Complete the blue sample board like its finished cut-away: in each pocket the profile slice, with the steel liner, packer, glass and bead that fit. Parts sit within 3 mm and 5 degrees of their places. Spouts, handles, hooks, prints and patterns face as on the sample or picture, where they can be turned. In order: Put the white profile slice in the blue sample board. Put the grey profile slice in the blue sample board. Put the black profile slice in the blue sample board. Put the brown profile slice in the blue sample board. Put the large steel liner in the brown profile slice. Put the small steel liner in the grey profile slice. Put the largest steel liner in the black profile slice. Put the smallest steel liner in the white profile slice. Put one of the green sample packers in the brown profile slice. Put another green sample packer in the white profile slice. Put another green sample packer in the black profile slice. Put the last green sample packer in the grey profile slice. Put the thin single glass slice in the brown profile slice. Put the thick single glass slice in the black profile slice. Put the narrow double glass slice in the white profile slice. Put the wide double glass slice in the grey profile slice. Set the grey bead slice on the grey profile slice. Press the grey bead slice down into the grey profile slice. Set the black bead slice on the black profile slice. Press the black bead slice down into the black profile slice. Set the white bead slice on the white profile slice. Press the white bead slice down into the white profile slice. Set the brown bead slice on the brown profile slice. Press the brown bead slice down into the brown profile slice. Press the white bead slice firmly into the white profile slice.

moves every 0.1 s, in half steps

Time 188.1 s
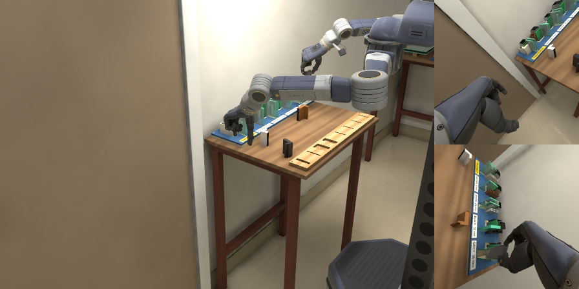C528 R595677746494592539401500485014t515525624i515565625m507545563r490542556l478542551e696632760 L516679593500600500557500418043t515493625i515414625m506457574r490460566l479461559e598619537

R460478509508538500500e424480499
R457486512508538500500
R455494513508538500500
R457506515510538499500
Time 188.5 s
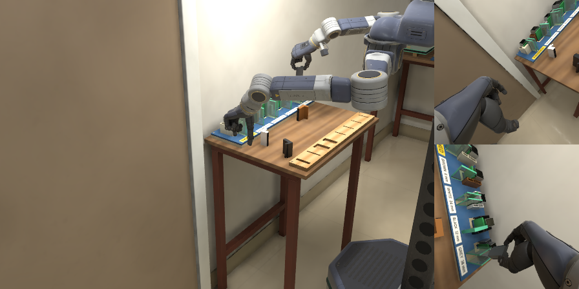C528 R585674749506589544401500514015t515525624i515565625m507545563r490542556l478542551e679629758 L516679593500600500557500418043t515493625i515414625m506457574r490460566l479461559e598619537

R458518513509536498500
R464528511509536498500
R471536510509538498500
R477542507509538498500e430510461
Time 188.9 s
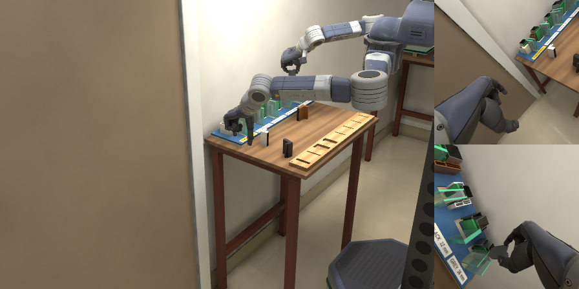C528 R577680752521586546409500541015t515525624i515565625m507545563r490542556l478542551e662631751 L516679593500600500557500418043t515493625i515414625m506457574r490460566l479461559e598619537

R484544506507536496500
R491536502506530497500
R499530501506522497500
R501520501504514499500
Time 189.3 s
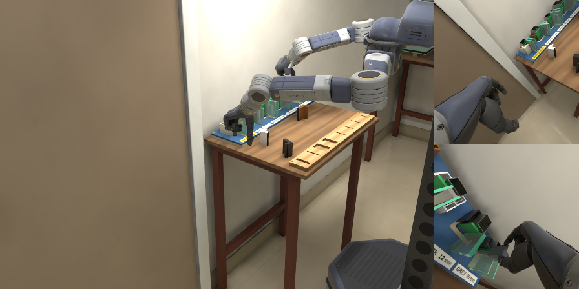C528 R575688752534583544421500561015t515525624i515565625m507545563r490542556l478542551e651634744 L516679593500600500557500418043t515493625i515414625m506457574r490460566l479461559e598619537

R501510501501508499500
R503504500500504500500
hold
hold
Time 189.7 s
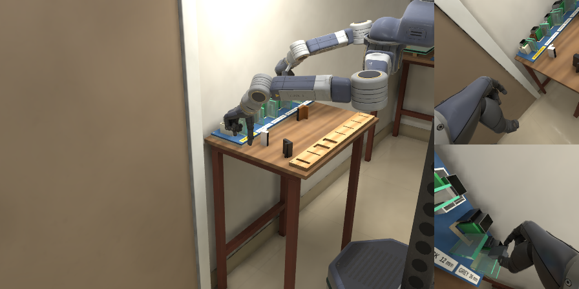C528 R575690752536583543423500564015t515525624i515565625m507545563r490542556l478542551e650635742 L516679593500600500557500418043t515493625i515414625m506457574r490460566l479461559e598619537

hold
hold
R500512506500500497500
R498526510
R501526507500498497500
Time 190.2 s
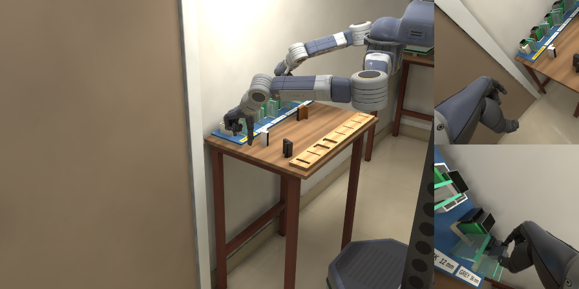C528 R574693754537582543423501564015t515525624i515565625m507545563r490542556l478542551e649636741 L516679593500600500557500418043t515493625i515414625m506457574r490460566l479461559e598619537

R504518504
R504512502500500500500
Rt503520494i502483495r500501500
R501500499
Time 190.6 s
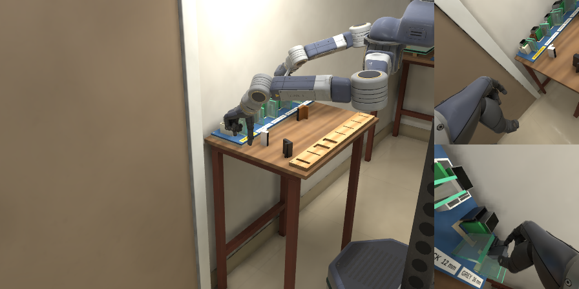C528 R574696754537582543423502563014t515526624i515565625m507545563r490543556l478542551e649638741 L516679593500600500557500418043t515493625i515414625m506457574r490460566l479461559e598619537

R500500497
R500500497
R501500499499500501500t501518495i503481494
R507498505490500509500
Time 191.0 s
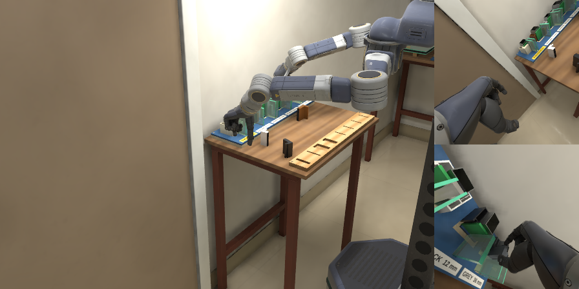C528 R574696754536583542423502563014t516526624i515566625m507545563r490543556l478542551e649638741 L516679593500600500557500418043t515493625i515414625m506457574r490460566l479461559e598619537

R514494512478500517500
R518492517473500521500e552504537
R519494518473500521500e555506534
R517500519475500523500e558514529
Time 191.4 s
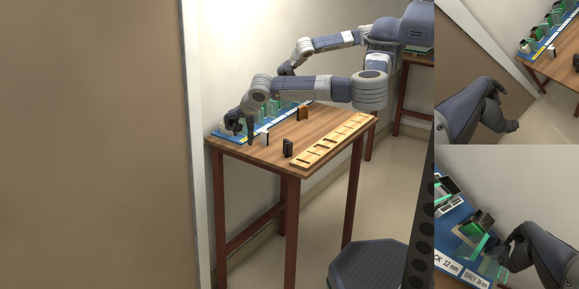C528 R576695757523594525422502563014t516526624i515566625m507545563r490543556l478542551e660639748 L516679593500600500557500418043t515493625i515414625m506457574r490460566l479461559e598619537

R515504519476500521500
R509510513484500512500
R505514506493500504500
R503514503
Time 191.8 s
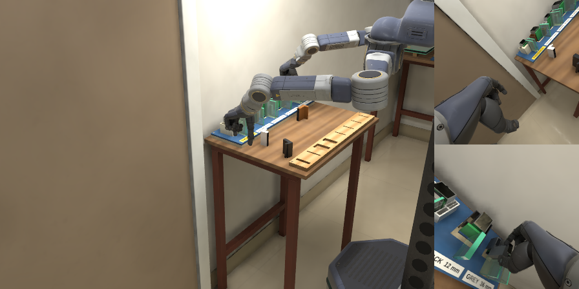C528 R577696758515598516422501563014t515526624i515566625m507545563r490543556l478542551e668642751 L516679593500600500557500418043t515493625i515414625m506457574r490460566l479461559e598619537

hold
hold
hold
R504504502t501514496i502486496
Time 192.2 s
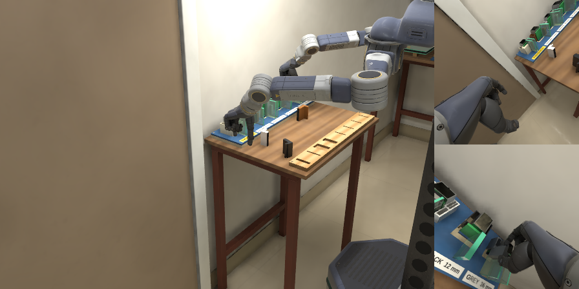C528 R577696758515598516422501563014t515526624i515565625m507545563r490543556l478542551e668642751 L516679593500600500557500418043t515493625i515414625m506457574r490460566l479461559e598619537

R504502502t501505499i501495499
R503502500t500499500i500501500
Rt500498500i500502500
Rt500497500i500503500
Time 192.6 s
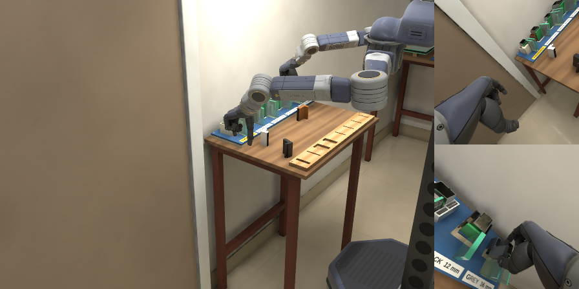C528 R577696758515598516422502563018t515523624i515568625m507545563r490543556l478542551e668642751 L516679593500600500557500418043t515493625i515414625m506457574r490460566l479461559e598619537

R503500500t500496500i500504500
Rt500496500i500506500m500499505r500498503l501498503
Rt500498500m500498507l500499503
R503494500m500498507r500498507l501498506
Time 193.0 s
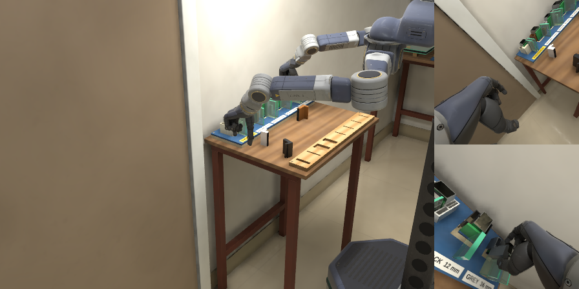C528 R577696758515598516422502563023t515520624i515573625m507544568r490541559l478541553e668642751 L516679593500600500557500418043t515493625i515414625m506457574r490460566l479461559e598619537

R503480500m500500506r500500504l500499503
R504468499m500500505r500499503l501498504
R510472493r500500502l501499503
R516484488r500500502
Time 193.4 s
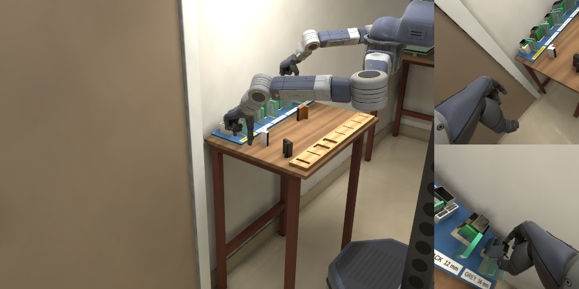C528 R578691757515598516422502563024t515520624i515574625m507543574r490541563l479539558e668641752 L516679593500600500557500418043t515493625i515414625m506457574r490460566l479461559e598619537

R521496484r500500502
R522504483r500500502l500500501
R515512489l500500501e507502502
R506522497
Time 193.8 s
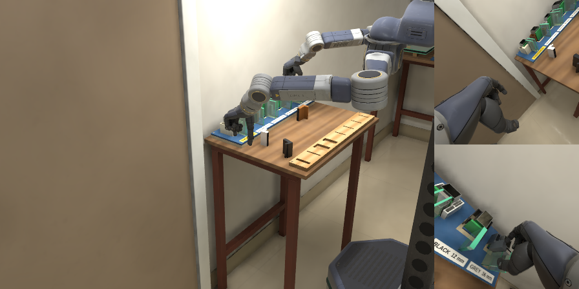C528 R581692755515598516422501563023t515520624i515574625m507543574r490541565l479539559e670642752 L516679593500600500557500418043t515493625i515414625m506457574r490460566l479461559e598619537

R501540501
R503562500
R503570503
R503564503i501503501
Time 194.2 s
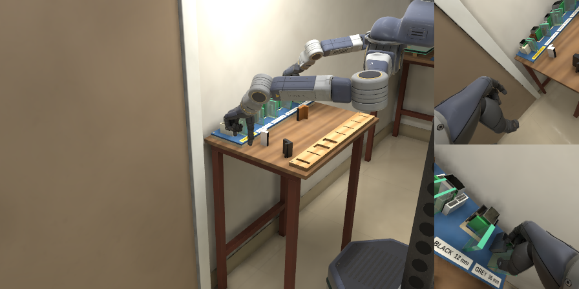C528 R580702755514598517422500563022t515520624i515572625m507543574r490541565l479539559e670646751 L516679592500600500557500418043t515493625i515414625m506457574r490460566l479461559e598619537

R504544502e497512494
hold
Ri501506502
hold
Ri501506502
